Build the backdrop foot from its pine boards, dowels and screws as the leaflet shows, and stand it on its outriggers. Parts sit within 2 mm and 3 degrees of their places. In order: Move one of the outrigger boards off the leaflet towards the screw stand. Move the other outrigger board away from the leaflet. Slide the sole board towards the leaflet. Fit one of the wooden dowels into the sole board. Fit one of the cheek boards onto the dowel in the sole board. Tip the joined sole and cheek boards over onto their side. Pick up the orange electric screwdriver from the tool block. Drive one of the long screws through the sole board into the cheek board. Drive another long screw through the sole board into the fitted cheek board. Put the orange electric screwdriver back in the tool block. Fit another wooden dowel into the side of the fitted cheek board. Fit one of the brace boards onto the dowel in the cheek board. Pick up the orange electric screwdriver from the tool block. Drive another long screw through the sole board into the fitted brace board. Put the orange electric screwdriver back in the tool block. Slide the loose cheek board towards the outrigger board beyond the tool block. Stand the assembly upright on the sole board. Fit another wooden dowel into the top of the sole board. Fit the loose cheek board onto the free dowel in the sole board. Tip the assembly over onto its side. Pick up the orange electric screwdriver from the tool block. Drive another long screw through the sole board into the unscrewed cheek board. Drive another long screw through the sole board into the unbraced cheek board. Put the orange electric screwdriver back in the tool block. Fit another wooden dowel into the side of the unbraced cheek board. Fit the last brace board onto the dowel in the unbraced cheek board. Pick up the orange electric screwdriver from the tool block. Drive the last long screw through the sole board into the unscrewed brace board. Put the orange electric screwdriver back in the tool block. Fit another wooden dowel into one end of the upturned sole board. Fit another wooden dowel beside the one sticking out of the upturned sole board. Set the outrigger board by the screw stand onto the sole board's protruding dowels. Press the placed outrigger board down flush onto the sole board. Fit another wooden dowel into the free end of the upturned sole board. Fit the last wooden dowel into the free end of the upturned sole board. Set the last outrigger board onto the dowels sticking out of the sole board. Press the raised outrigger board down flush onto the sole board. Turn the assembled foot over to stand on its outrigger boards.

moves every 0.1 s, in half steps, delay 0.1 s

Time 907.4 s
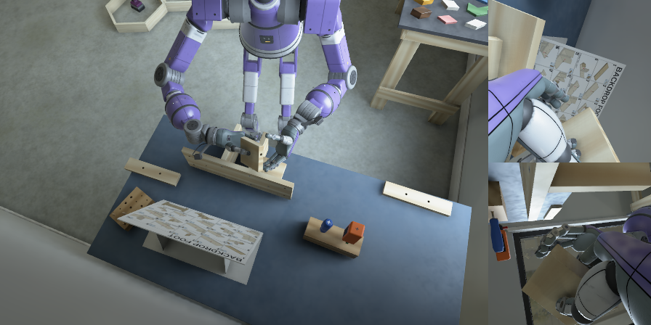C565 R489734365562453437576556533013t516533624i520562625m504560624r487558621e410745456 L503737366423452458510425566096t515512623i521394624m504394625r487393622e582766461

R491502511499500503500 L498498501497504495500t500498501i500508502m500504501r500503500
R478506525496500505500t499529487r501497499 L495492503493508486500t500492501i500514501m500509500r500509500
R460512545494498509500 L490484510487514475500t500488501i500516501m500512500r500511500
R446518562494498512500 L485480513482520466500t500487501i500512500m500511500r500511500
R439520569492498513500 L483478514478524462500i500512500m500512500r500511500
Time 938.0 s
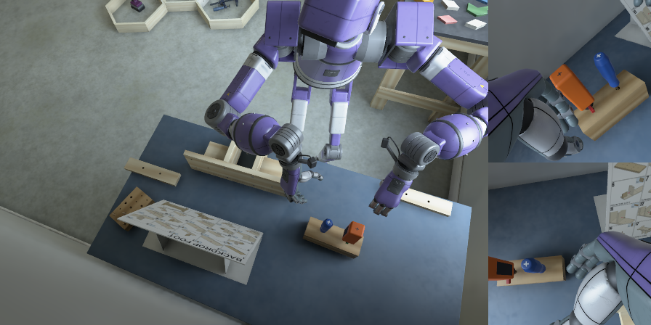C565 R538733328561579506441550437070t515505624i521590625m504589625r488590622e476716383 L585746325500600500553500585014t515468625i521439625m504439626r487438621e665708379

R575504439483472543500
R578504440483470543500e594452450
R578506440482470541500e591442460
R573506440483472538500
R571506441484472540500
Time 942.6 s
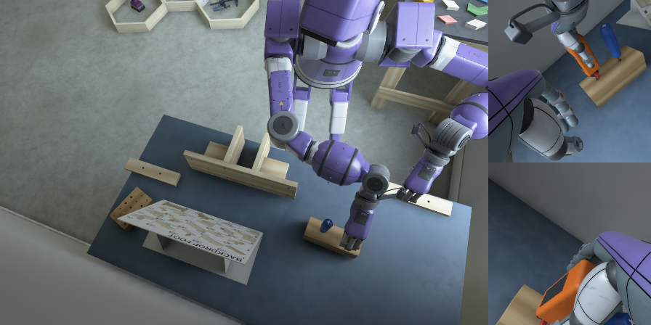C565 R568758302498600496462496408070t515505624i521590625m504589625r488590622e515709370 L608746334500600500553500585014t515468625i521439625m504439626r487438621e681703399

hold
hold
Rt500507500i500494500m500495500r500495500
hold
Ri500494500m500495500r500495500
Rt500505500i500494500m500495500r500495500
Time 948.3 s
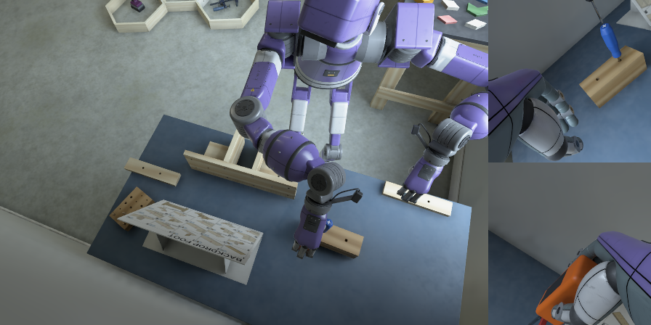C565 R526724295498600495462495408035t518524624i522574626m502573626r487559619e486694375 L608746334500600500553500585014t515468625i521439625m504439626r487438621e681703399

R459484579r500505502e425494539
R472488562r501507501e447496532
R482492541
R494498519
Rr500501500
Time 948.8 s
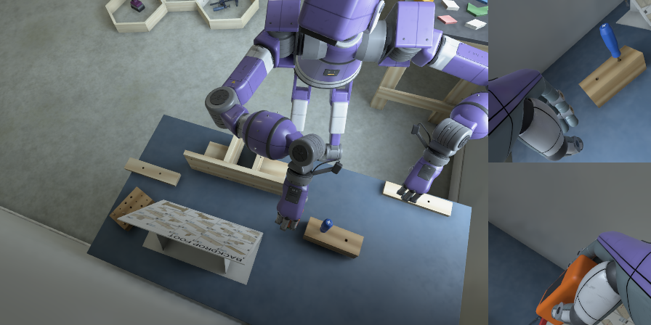C565 R519722309498600495462495408035t518524624i522574626m502573626r487560619e473693382 L608746334500600500553500585014t515468625i521439625m504439626r487438621e681702399

Rr500502501
hold
Rr501504502
Rr501506502 B499498500
Rr501507502 B499496500
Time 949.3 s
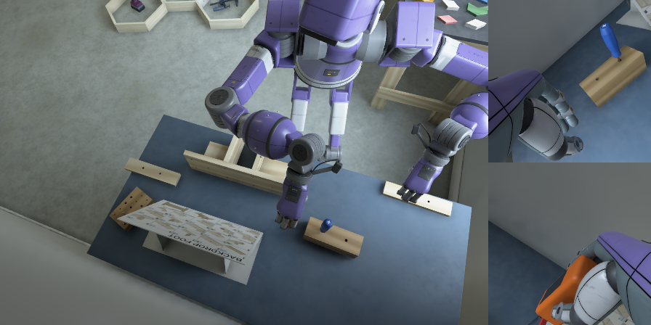C565 R519722309498600496462495408035t518524624i522574626m502573626r487559619e473693382 L608746334500600500553500585014t515468625i521439625m504439626r487438621e681702399

B498494500
R498498501 B497491500
B496488500
B496485500
B495483500
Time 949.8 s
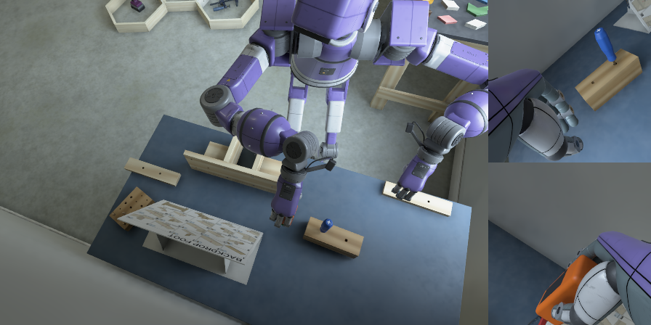C565 R514722311498600496462495408035t518524624i522574626m502573626r488560619e469693384 L603746336500600500553500585014t515468625i521439625m504439626r487438621e677702401

B494481500
B493479500
B492476500
B492474500
B491472500
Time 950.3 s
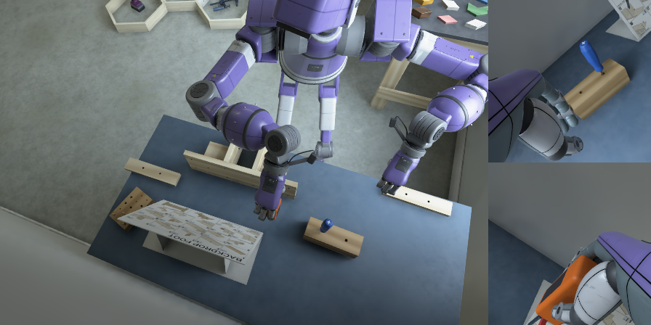C565 R502722317498600496462495408035t518524624i522574626m502573626r488560619e456693390 L591746342500600500553500585014t515468625i521439625m504439626r487438621e664702408

B491471499
B490469499
B490467500
B489466500
B489465500
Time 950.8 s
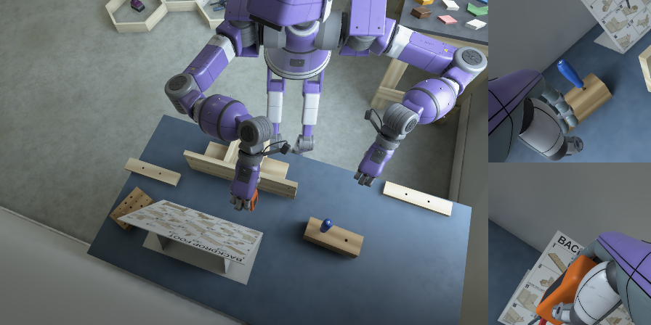C565 R486722324498600496462495408035t518524624i522574626m502573626r488560619e443693396 L576746349500600500553500585014t515468625i521439625m504439626r487438621e651702413

B489463500
B488462500
B488461500
B488461500
B487460500
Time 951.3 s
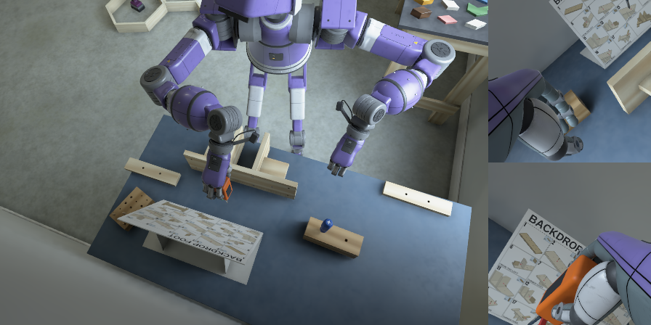C565 R465722334498600496462495408035t518524624i522574626m502574626r488560619e419693407 L554746359500600500553500585014t515468625i521439625m504439626r487438621e627702424

B487461499
B488462499
B488461500
B488461500
B488462500
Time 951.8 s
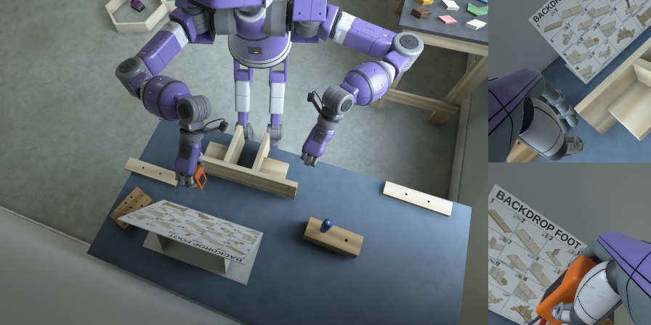C565 R444722344498600496462495408035t518524624i522574626m502573626r488560619e398693417 L533746368500600500553500585014t515468625i521439625m504439626r487438621e607702434

B488463500
B488463500
B489465500
B490466500
B490467500
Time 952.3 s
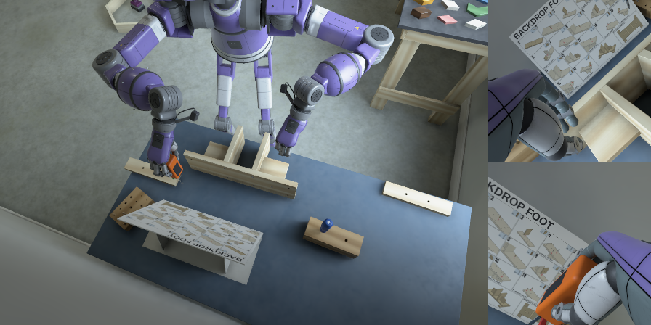C565 R425722353498600496461495408035t518524624i522574626m502574626r488560619e379693426 L514746377500600500553500585014t515468625i521439625m504439626r487438621e588702443

B490469500
B491471499
B492473499
B492474500
B492477500
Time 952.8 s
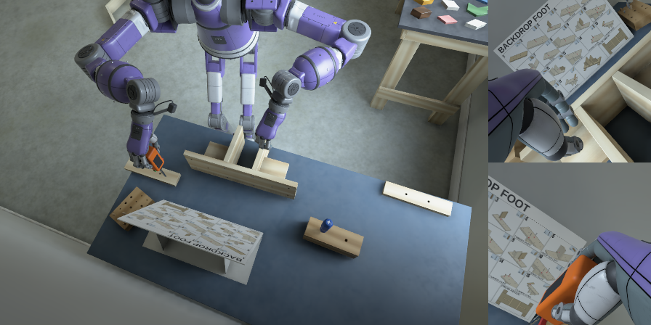C565 R411722359498600496461495408035t518524624i522574626m502574626r488560619e367693432 L500746384500600500554500584014t515468625i521439625m504439626r487438621e575702448

B493480500
B494482500
B495483500
B496486500
B497489500
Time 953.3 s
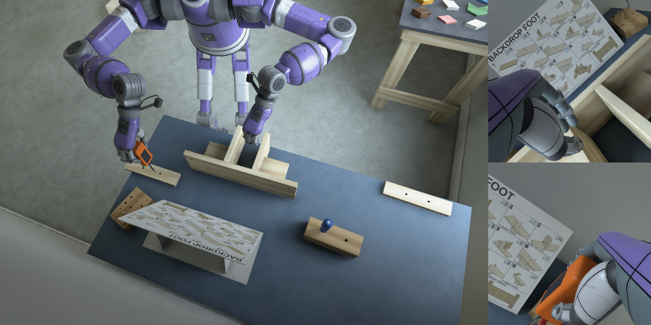C565 R401722364498600496461495408035t518524624i522574626m502574626r488560619e356693437 L490746389500600500554500584014t515468625i521439625m504439626r487438621e565702453

B498492500
B498494500
hold
hold
hold
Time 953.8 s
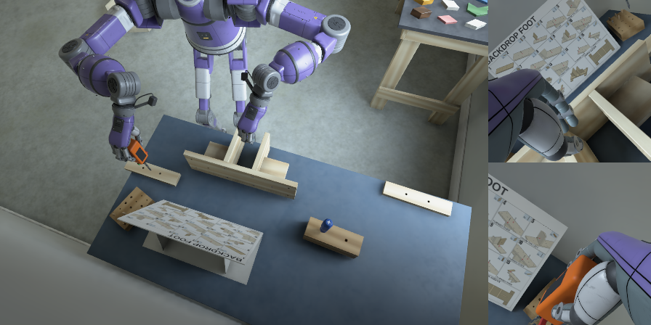C565 R397722365498600496461495408035t518524624i522574626m502574626r488560619e352693439 L487746390500600500554500584014t515468625i521439625m504439626r487438621e561702455

hold
hold
hold
R492502491500498500500
R481508476500496500500
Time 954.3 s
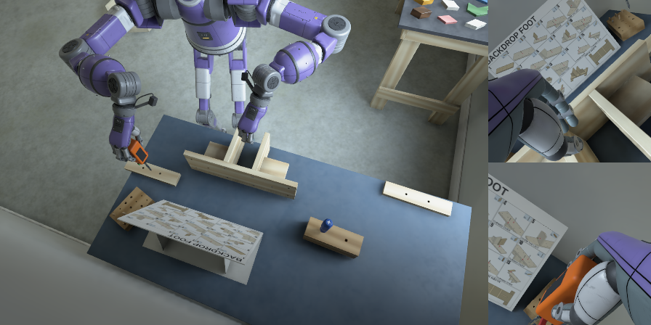C565 R397722364498600496462495408035t518524624i522574626m502573626r488560619e352693439 L487746390500600500554500584014t515468625i521439625m504439626r487438621e561702455

R466516458499494498500
R453522443499492498500
R446526433499490498500
R444528429498488497500
R443528428498490497500
